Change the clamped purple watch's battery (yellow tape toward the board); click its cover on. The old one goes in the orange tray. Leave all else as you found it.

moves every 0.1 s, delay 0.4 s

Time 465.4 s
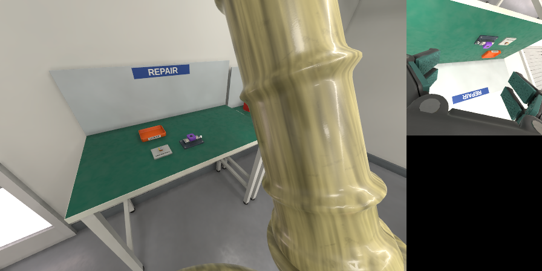C533 R560560387426557537435456438112e511469312

hold
R499500500
R498500501500500501500
R497501503501501502500
R495501506501501503500
R492502509502502505500
R489502512502502507500
R487502513502503508500e510498502
R485502515503504509500e511497501
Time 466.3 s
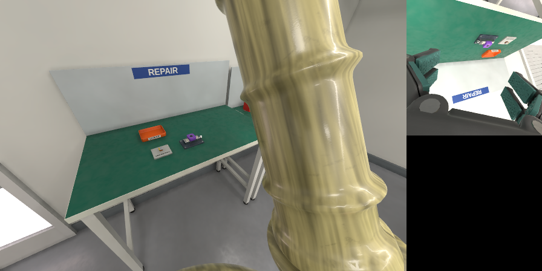C533 R560560388426555538435456438112e511469312

R484502516503505510500e512498502
R482502518503505512500e513498504
R481501520503505514500e514498504
R480499521503506515500e516498504
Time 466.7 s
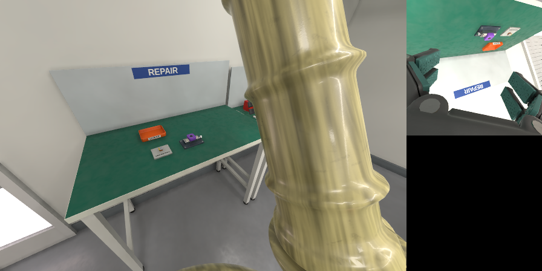C533 R556561392423549540438452438112e514468313

R479498520503507516500e516498504
R478497520502508517500e517498504
R478497520501508519500e519498504
R478496520501509520500e520499505
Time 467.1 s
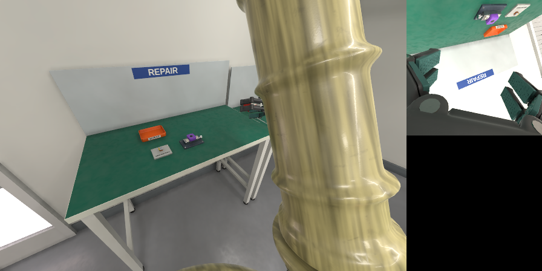C533 R547562400418531548443443441112e520468315

R480494519501510521500e520499504
R480493517500510522500e521499504
R481493516499510523500e522499504
R483492515497510523500e522499504
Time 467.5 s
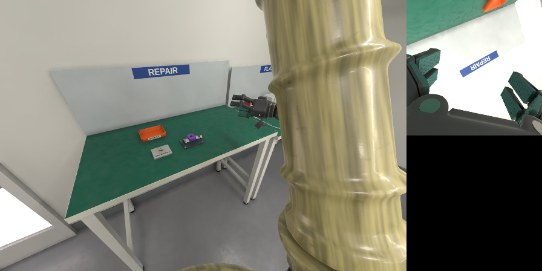C533 R538561409419509558453431445112e527467317

R484492513497510524500e522499503
R486493510496511525500e523500503
R488495508495511525500e524501503
R489494506494510525500e524500502
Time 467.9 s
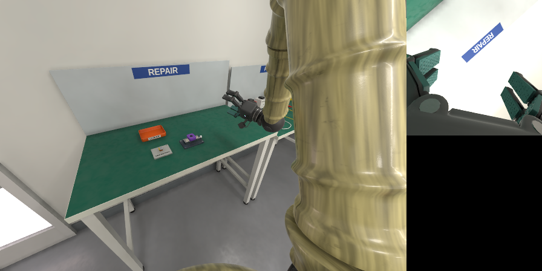C533 R530559416427488567467420450112e536466319

R489495504493509524500e523500502
R490495501493509524500e524501501
R490493500493510523500e526501500
R490489499494510522500e529501499
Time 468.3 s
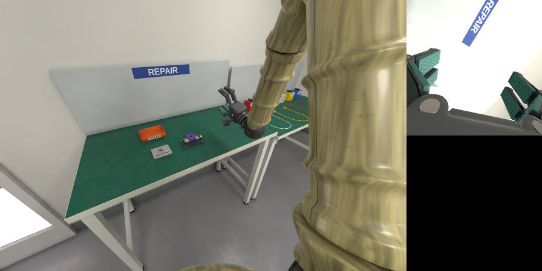C533 R524556422447469579491410458112e545466320

R491484498495510521500e531502499
R492485498494510521500e532503499
R494491498492509520500e530505500
R496501498489507519500e526507503
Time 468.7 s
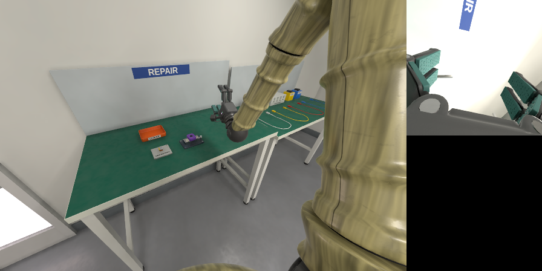C533 R519553423475463589522408468112e556467321

R497511499487506519500e523508505
R498517499486506519500e520509507
R496520497486506518500e518510508
R495519495486505517500e517509507
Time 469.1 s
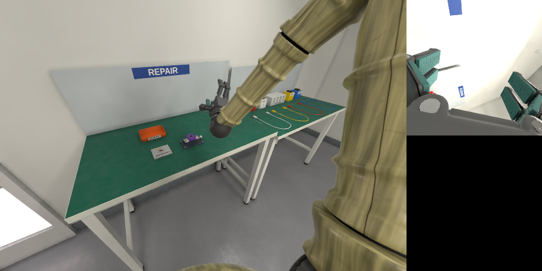C533 R515548422500468595546416472112e569468321

R494518493486504516500e517508506
R493516492487504515500e516508505
R492515491488503514500e515508505
R492514491489503513500e514508505
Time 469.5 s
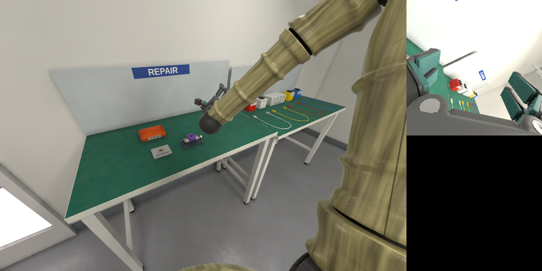C533 R514554421516490598566427482112e578472324

R492512490490503512500
R492510490491502511500
R492508491492501510500
R494506492493501508500
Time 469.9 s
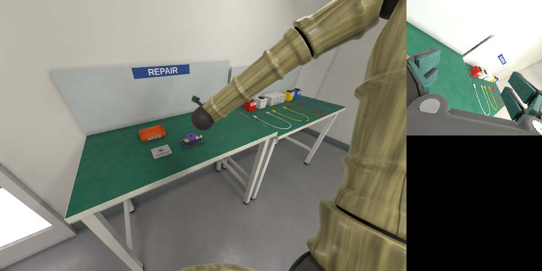C533 R512561419521511597579439490112e584476327

R494506493494501507500
R495504494495501505500
R496502495496501504500e506504502
R498501497
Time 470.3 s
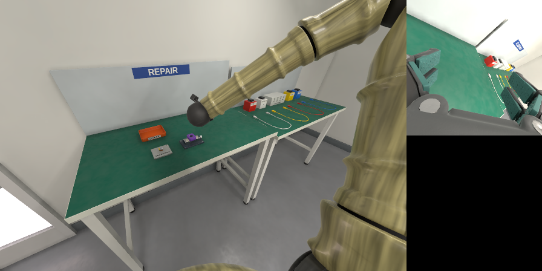C533 R508566414521530593589454495112e589478328

R499501499499500501500
hold
hold
hold
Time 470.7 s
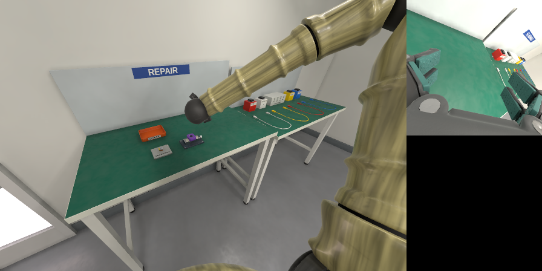C533 R506568411520539590592461496112e591480329

R494503499497505504460
R488507497493510508460
R484510497489515512460
R485511497486519516460
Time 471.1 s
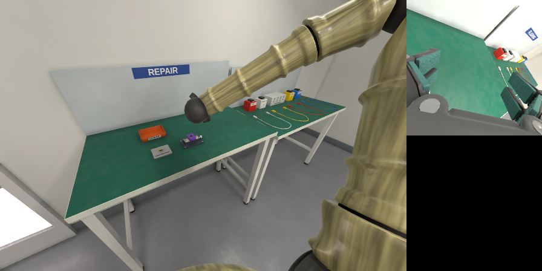C533 R506568411519540590593462497112e592480329

R486512497484520518482
R485512496484520518500
R484512496484521518500
R485511496484521518500
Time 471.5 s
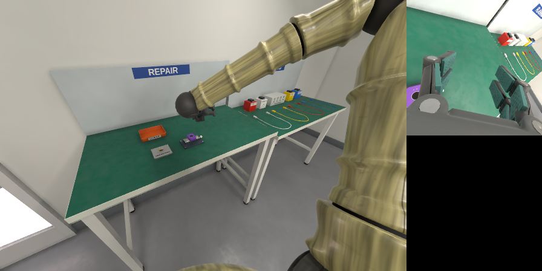C533 R501572410528553580595474484062e586480332

R485512497485521518500
R486512497485520518500
R485513497484520518500
R486513497484520518500
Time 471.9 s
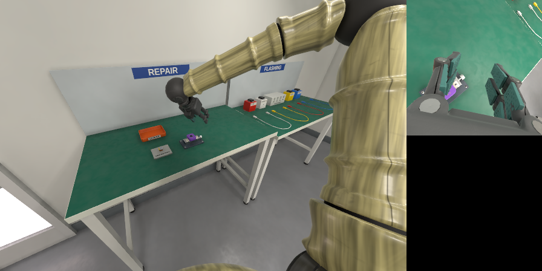C533 R495577408532577555591492459058e582485339

R486514497484521518500
R487514496485520517500
R488513497488516515500
R490511498491512511500
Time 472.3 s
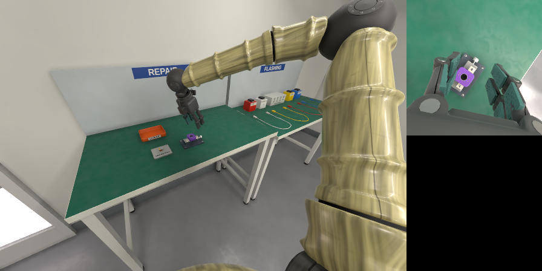C533 R488582407522594526574501433058e582492346

R494507499495507506500
hold
hold
hold
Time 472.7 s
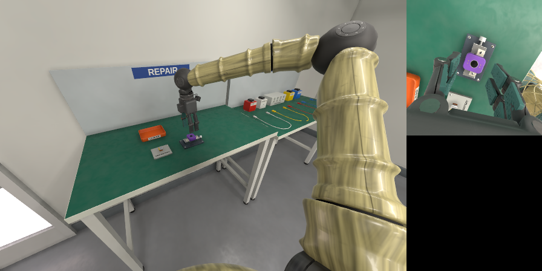C533 R483588405503600503553501415058e586501353

R503509500
R504518499
R504522500
R503521500
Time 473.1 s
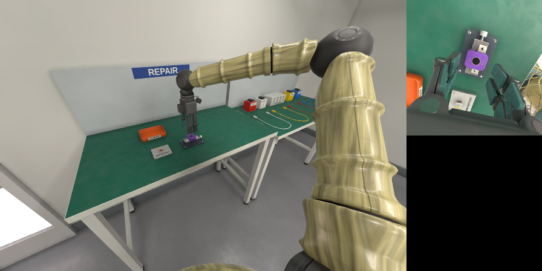C533 R482589405500600500550500413058e587504354

R501516499
R500511499
R500506500
hold
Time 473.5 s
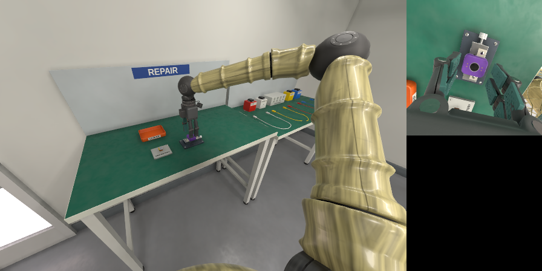C533 R483596405500600500550500413058e588506355

hold
R499499500500500500478
hold
hold
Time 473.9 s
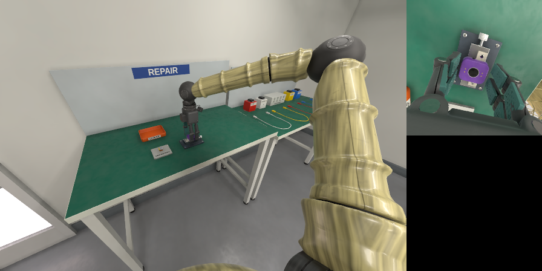C533 R484601405500600500550500413058e588508357

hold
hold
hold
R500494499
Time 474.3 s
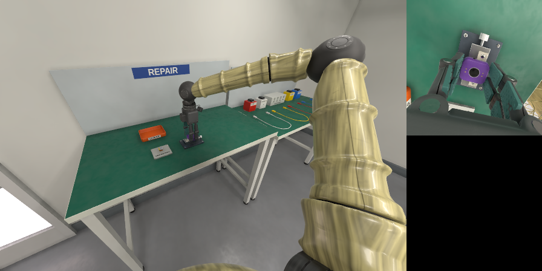C533 R483600405500600500550500413047e588508357

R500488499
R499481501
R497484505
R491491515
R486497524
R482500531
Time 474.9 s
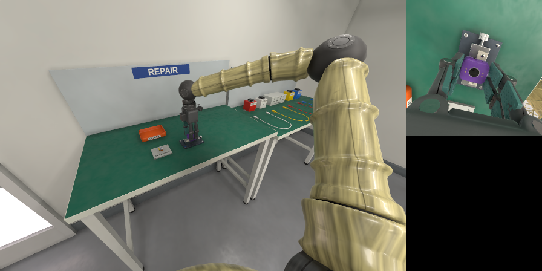C533 R483598405500600500550500413047e589507356

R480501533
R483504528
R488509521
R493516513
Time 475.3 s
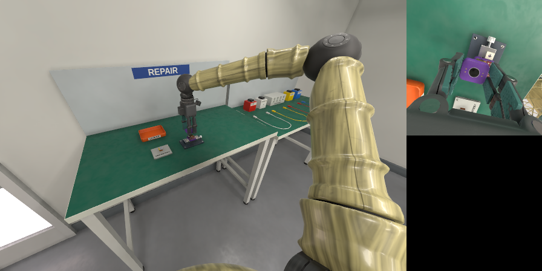C533 R480594411500600499550499413048e584507358

R496523507
R498526503
R499525501
R500519500
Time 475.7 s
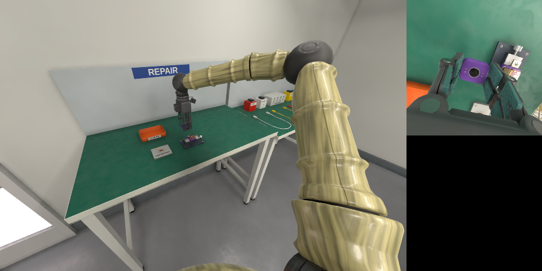C533 R473596423500600499550499413047e574511363

R500511500
R500505499
hold
hold
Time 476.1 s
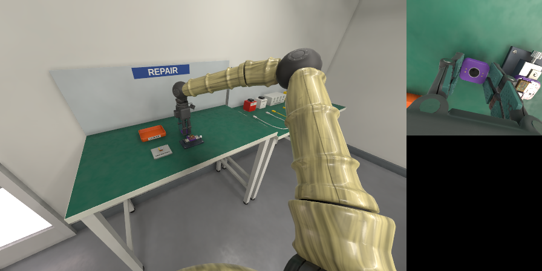C533 R472606425500600500550500413047e572515366

R500501499500500500510
R500501499500500500509
hold
R499499500
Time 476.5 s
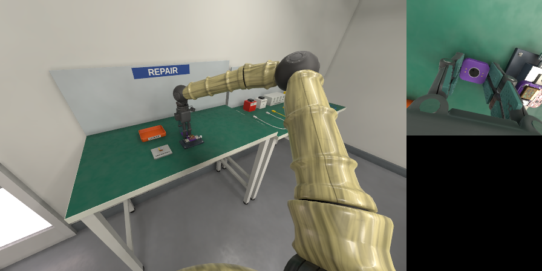C533 R472609425500600500550500413047e572516367

R499497500
R500491500
R500483499
R501476498
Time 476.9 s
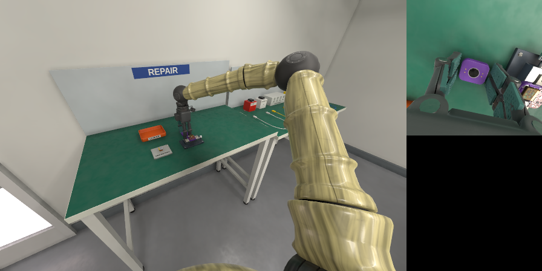C533 R472610425500600500550500413056e572516367

R501474497499500500472
R504477495498500499500
R508484492
R513491487499500499500e512491492
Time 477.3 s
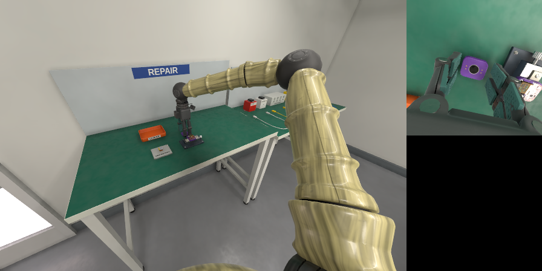C533 R472605425500600500550500413056e572515366

R517495482498500499500
R521499477498500499500
R523501475498500499500
R520501478498500499500
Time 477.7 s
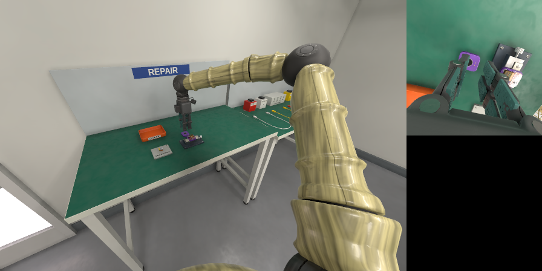C533 R475596422501600498550498413028e575512363

R514500484
R507501492499500499500
hold
hold
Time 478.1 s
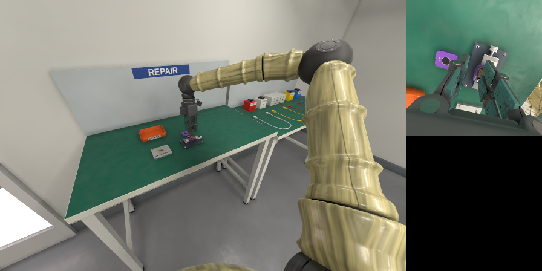C533 R484596413502600496550495414028e584509359

hold
R499504499
R499509499
R500511500
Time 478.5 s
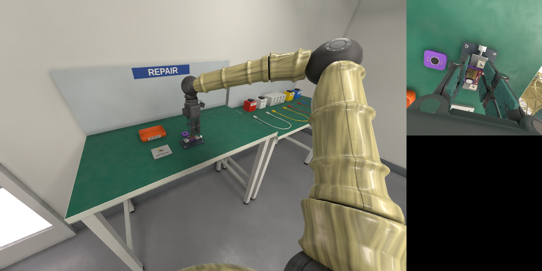C533 R487596410503600495550494414028e588509358

R500508500
R500504500
hold
R499501500500500500486
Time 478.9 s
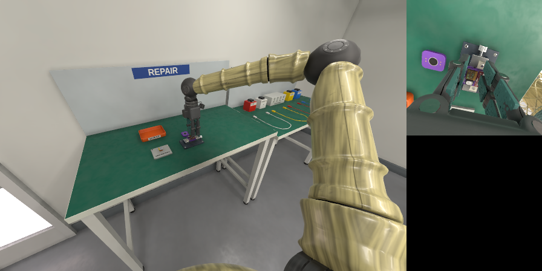C533 R487599410503600495550494414028e588510358

hold
hold
hold
hold
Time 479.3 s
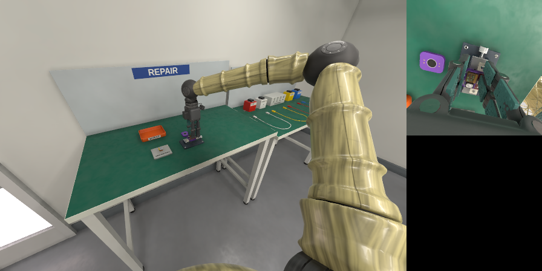C533 R487600410503600495550494414028e588511359

hold
R500496499
R500491500
R496485501501500500500
R490483502502501501500
R479488504505503502500
R468494506508505503500
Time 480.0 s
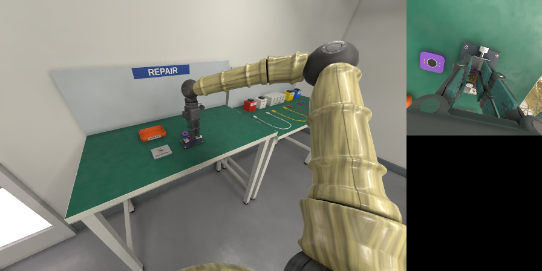C533 R487600410503600495550494414019e588510359

R457498509509506503500
R450499511510506504500
R448500512511506504500e457488501
R448500512511507504500
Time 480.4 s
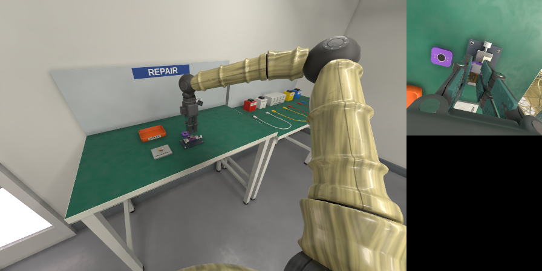C533 R482594411501600498548498412019e585508358

R448499511511507504500
R448499511511506505500
R448501511511506505500
R449504511511506505500
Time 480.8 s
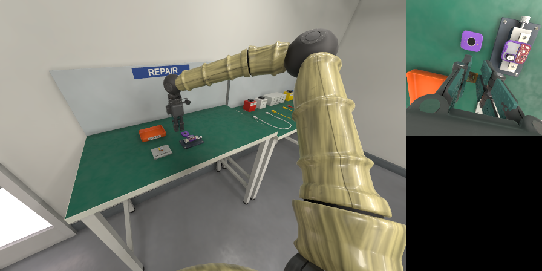C533 R465594415498599510541510409019e569503359

R453510511511506504500
R461513510510506504500
R472512507509505504500e467497493
R482510504507504503500
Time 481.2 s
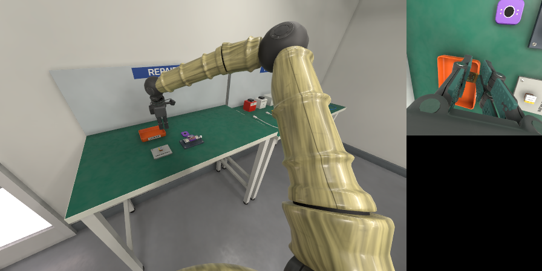C533 R440593420494596527530528409019e549501359

R492505502
R498502501
hold
hold
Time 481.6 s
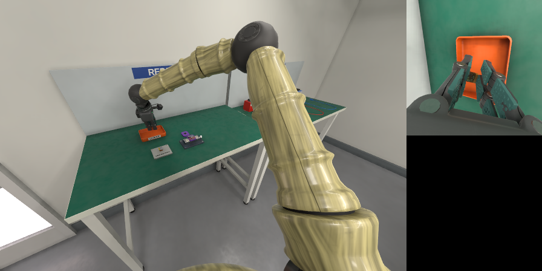C533 R424598424492591541520542411019e532501357

hold
hold
R501509500
R500517500
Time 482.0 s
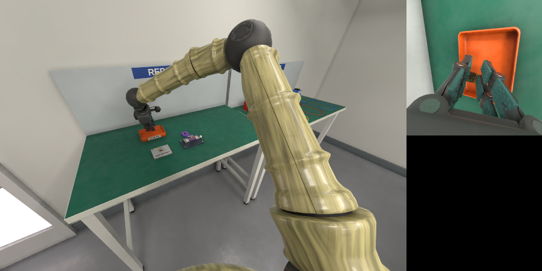C533 R421600425491590544518545412019e528500356

R500518500
R500513500
R500507499
R500502499501500500510
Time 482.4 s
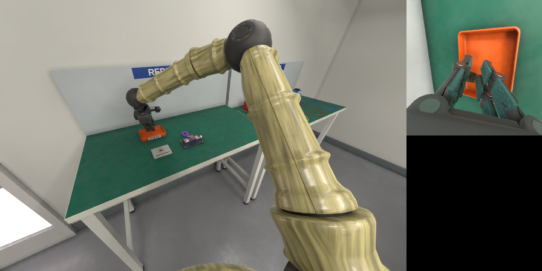C533 R421600425491590544518545412019e528501356

R500501500500500500505
hold
R500502500500500500500
hold
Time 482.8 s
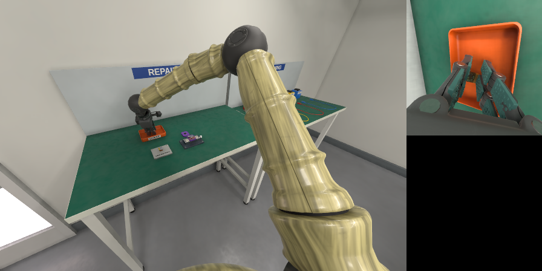C533 R421607425491589544518545412019e527503358

hold
R500493499498504500500
R501484498497509501500
R505479493494517503500
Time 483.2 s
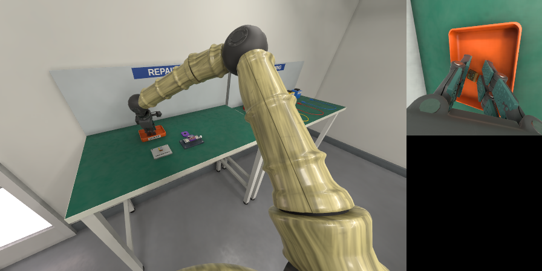C533 R421607425491589544518545412024e527503358

R509480486491523504506
R514488477490527505500
R519496469490528505500e508485490
R524500461490528504500e513483488
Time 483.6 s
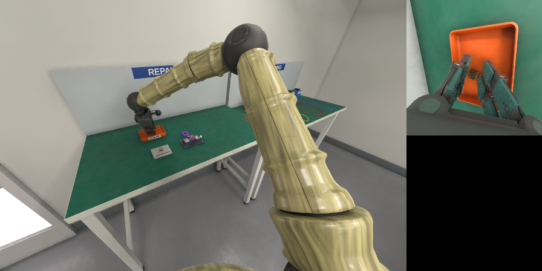C533 R422604424493590543512543411024e527502357

R527502456489528504500e518483488
R528503454489528505500e522484489
R529503454489528505500e525484489
R527502456489527504500
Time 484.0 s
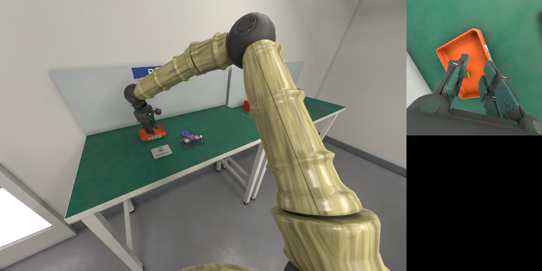C533 R428598415500595531475530408030e530497353

R524502461489527504500
R518502471490523504500
R512502480492518503500
R506501490496510501500
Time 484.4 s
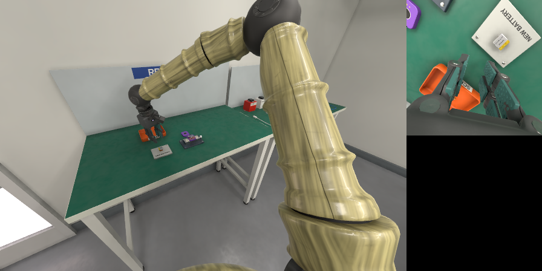C533 R439599396503599516438514423030e539489348

R501500496498504500500
hold
hold
R500506500
